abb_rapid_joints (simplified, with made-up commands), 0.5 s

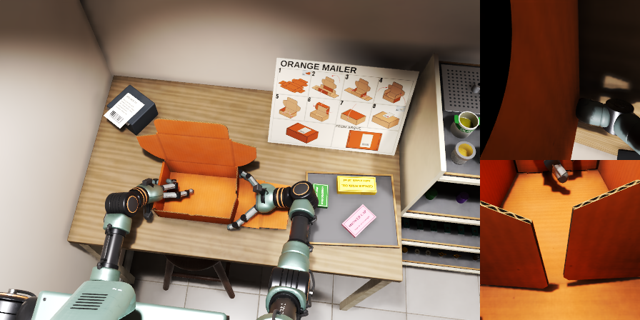R joints 27 8 45 72 -86 -21, 537 -107 30, 3 90 -44, 100 -1 4, 126, tips 0 -90 136, 12 87 138, -12 84 140. L joints 2 -9 89 16 -53 -103, 571 104 19, 61 -33 -72, 19 94 -28, 48, tips 0 20 131, 12 -83 137, -12 -7 126. Torso joints 780. Base. Camera 41 -193 1398, 42 5 -91, 12 -99 0
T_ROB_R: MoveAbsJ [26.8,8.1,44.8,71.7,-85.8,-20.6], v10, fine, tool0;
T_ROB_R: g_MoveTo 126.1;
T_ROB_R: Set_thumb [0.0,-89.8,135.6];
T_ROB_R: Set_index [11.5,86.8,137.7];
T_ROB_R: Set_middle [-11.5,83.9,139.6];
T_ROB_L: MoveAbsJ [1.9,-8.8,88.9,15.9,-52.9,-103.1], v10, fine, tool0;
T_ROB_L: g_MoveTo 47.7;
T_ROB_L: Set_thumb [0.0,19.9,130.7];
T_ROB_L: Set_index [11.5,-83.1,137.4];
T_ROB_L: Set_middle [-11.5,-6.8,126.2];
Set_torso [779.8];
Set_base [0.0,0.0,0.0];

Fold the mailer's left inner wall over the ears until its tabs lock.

T_ROB_R: MoveAbsJ [29.2,8.2,37.8,73.6,-85.1,-24.9], v60, fine, tool0;
T_ROB_R: Set_thumb [0.0,-82.0,140.1];
T_ROB_R: Set_index [11.5,80.4,141.2];
T_ROB_R: Set_middle [-11.5,81.1,141.0];
T_ROB_L: MoveAbsJ [1.8,-8.4,88.8,17.3,-52.7,-103.9], v20, fine, tool0;
T_ROB_L: g_MoveTo 33.5;
T_ROB_L: Set_thumb [0.0,14.6,128.8];
T_ROB_L: Set_index [11.5,-84.7,136.5];
T_ROB_L: Set_middle [-11.5,-4.7,124.7];
Set_base [0.0,-0.1,0.0];
